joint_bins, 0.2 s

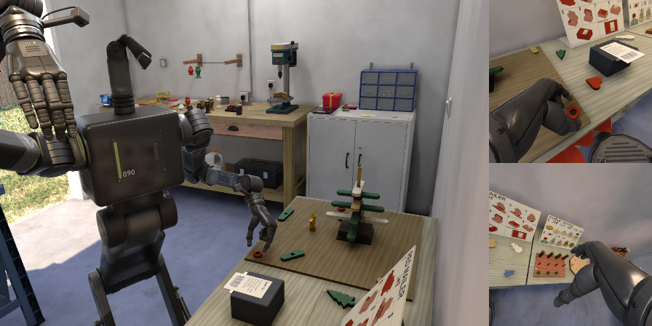R joints 123 45 -66 86 -95 111 -140, 437 -263 603, 0 0 -100, 100 0 0, 96, tips 15 -12 123, 21 106 124, 4 106 125, -13 107 122, -28 104 102. L joints -45 15 31 133 57 -54 7, 223 306 48, 14 -48 -87, -96 -27 0, 30, tips 15 -16 124, 15 -78 126, 7 -43 74, -10 -40 66, -21 -39 60. Torso joints 356. Base. Camera 1117 -381 739, -77 55 -33, 60 80 -4

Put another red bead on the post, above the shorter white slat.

128 128 128 128 128 128 128 255 128 128 128 128 128 128 128 128 128 128 128 128 128 128 128 128 128 128 128 128 128 128 79 128 128 128 128 128 128 128 128 128 128 128 128 128 128 128 128 128 128 128
